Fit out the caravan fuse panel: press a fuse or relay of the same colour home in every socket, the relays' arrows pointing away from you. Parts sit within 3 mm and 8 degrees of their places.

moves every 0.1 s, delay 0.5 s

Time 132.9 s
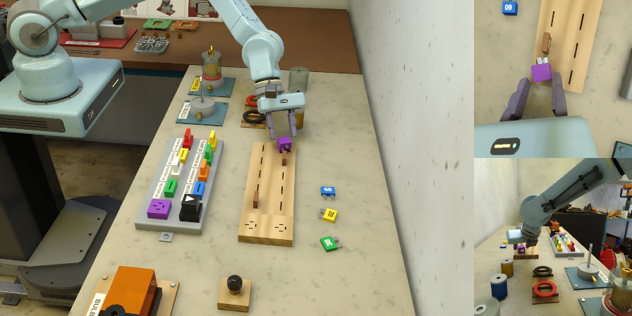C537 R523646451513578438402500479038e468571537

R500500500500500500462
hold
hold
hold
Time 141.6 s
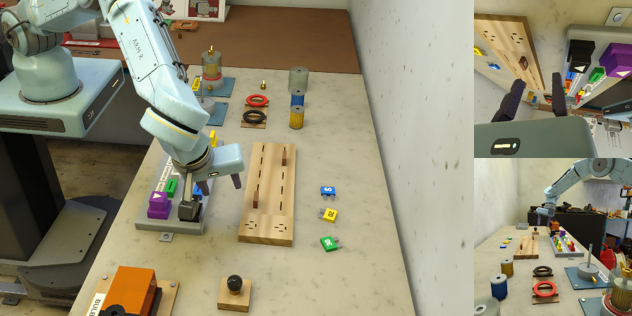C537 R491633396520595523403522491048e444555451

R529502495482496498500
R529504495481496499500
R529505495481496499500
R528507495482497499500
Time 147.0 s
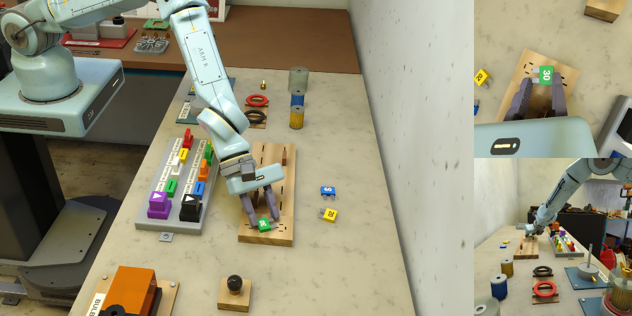C537 R510649390532572438410502456034e460560474

R498501499
hold
R499501499
hold
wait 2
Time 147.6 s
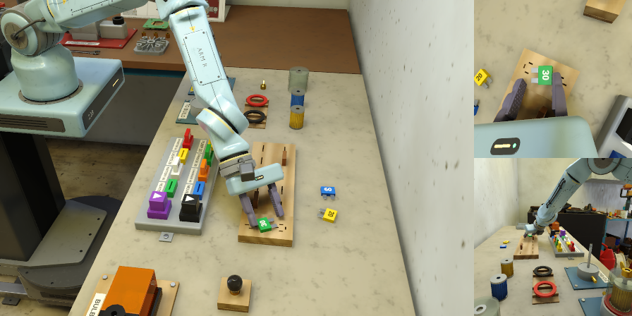C537 R510649390532572438410502456045e460559473

R498489498501497502500
R497477496503492504500
R497471496504488505500
R498474497505485506494
R499479497505483506500
R499484496504482506500
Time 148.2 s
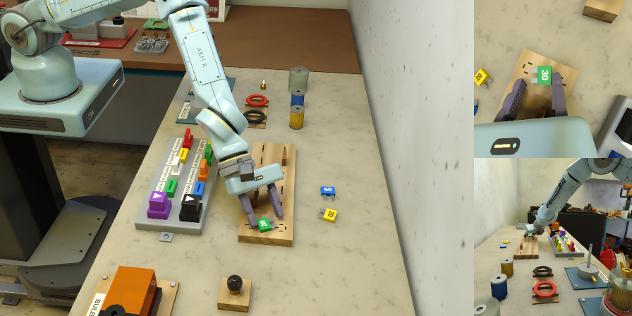C537 R510647390532573439411501454045e459558473

R500490496504482505500
R500494497504482503500e476495473
R499497497504482503500e476498471
R499499497503482502500
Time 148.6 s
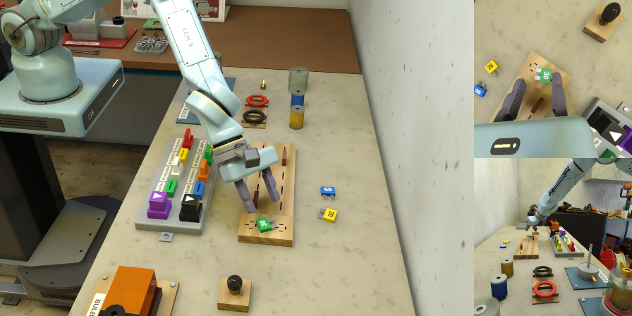C537 R509636388538579452423497436039e450548466

R500501498503481501500
R499501497503481501500
R500500497503481500500
R501501498502481499500
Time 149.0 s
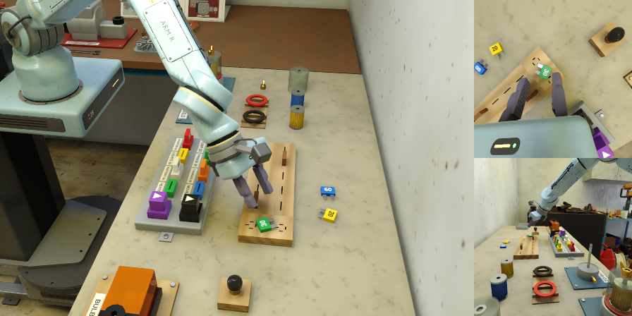C537 R508633387544584467444497417039e441546455

R500503498502481498500
R500504498502481497500
R500505498501482496500
R500507498501482496500
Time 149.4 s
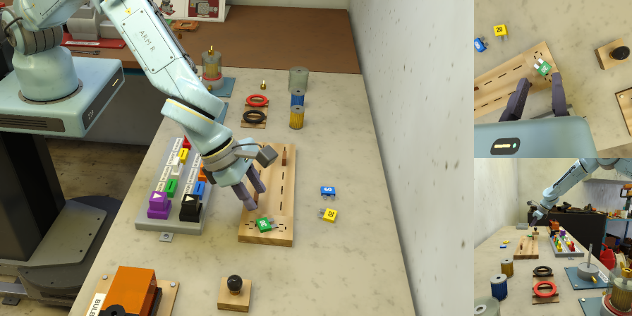C537 R508632386550585484470500405039e433549445

R500510499500482495500
R500511499500483494500
R500510499500486494500
R500509499500489496500
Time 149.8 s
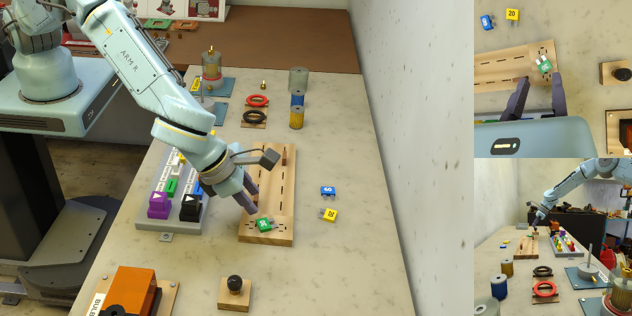C537 R509634385556583501498503400039e428556436

R500505500500494498500
hold
hold
hold
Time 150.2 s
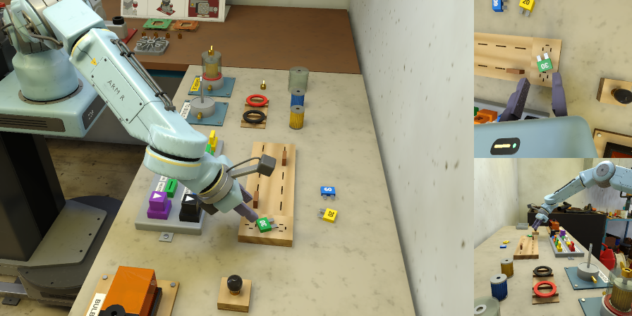C537 R508638384560578516523502403039e424565429

hold
R509510503500499500500
R516520506501498500500
R516523507
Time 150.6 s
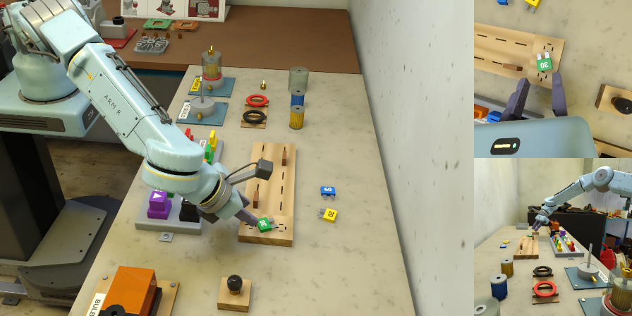C537 R508639384561577519528502404039e424568427

R510516504
R506509502
hold
hold
R500501499500500500461
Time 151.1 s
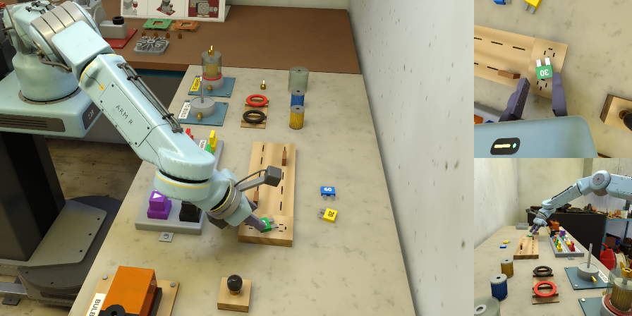C537 R513646386560577521530503405039e428575428

hold
hold
hold
hold
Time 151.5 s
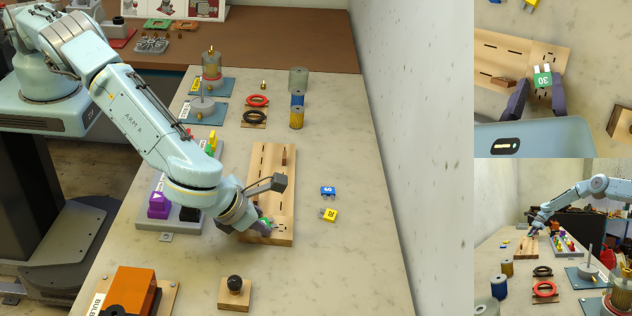C537 R515648387561577521530503405039e429577428

hold
R500501500
hold
hold
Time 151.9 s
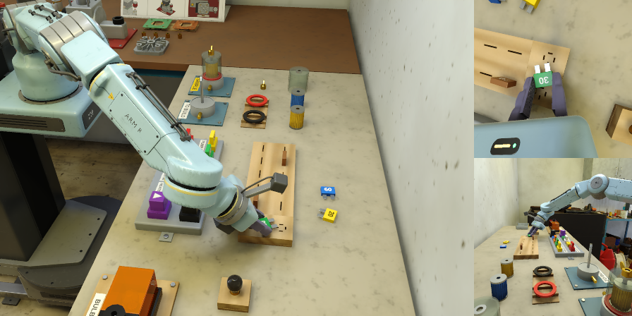C537 R515648387561577521530503405028e429577428

R497493501502504500500
R494485502505508501500
R491481503508512502500
R490486505510514502500e489477502
R490488505510515502500e488478502
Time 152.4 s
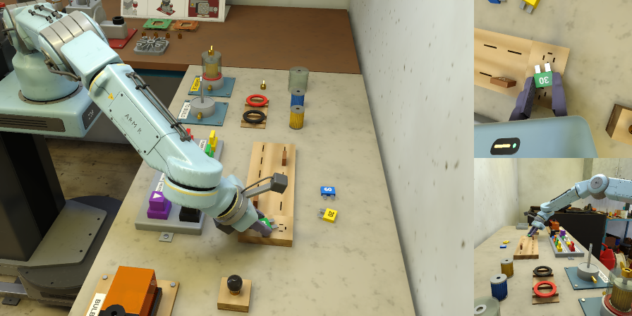C537 R515648387561577521530503404027e429577428

R490487505510515502500
R489487505511516502500
R489489505511516502500
R489491505511515501500
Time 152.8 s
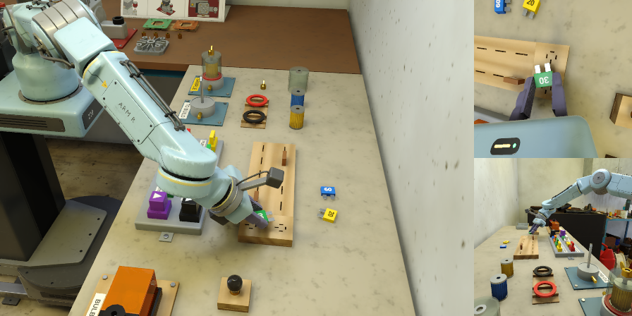C537 R512642388562576519516512402027e426568429

R490492506511515501500
R489493506511515501500
R490494506511515501500
R489496505511516501500
